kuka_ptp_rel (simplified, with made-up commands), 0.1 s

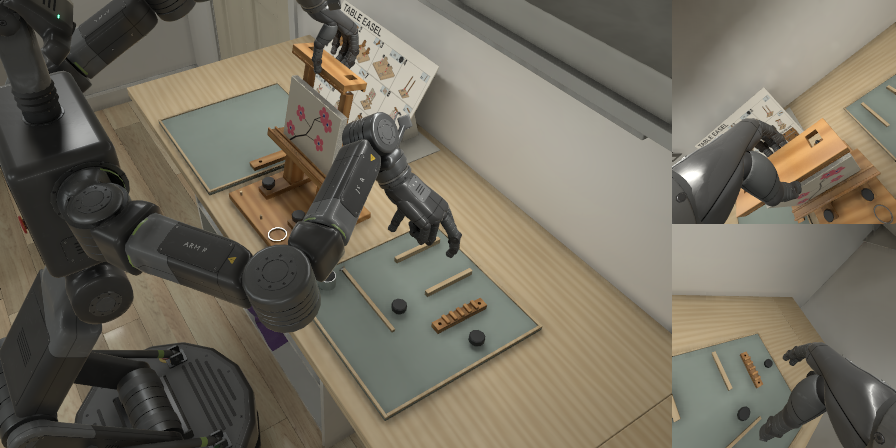R joints 98 63 -84 99 57 -102 89, 500 -431 1091, 0 1 -100, 50 -87 0, 96, tips 15 -10 124, 24 104 125, 6 104 126, -10 40 66, -21 39 59. L joints 118 0 -91 53 92 -91 53, 549 -45 1232, -21 0 -98, -98 0 21, 51, tips 15 -13 124, 21 -78 126, 4 -79 126, -12 -79 122, -28 -74 109. Torso joints 328. Base. Camera -40 -1010 1887, 37 61 -70, 85 -53 0

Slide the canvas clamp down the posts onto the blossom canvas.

R: GRIP(95.5)
L: PTP_REL {A1 -0.23, A2 0.19, A3 -0.05, A4 0.67, A5 -0.15, A6 0.19, A7 0.47}
L: GRIP(36.1)
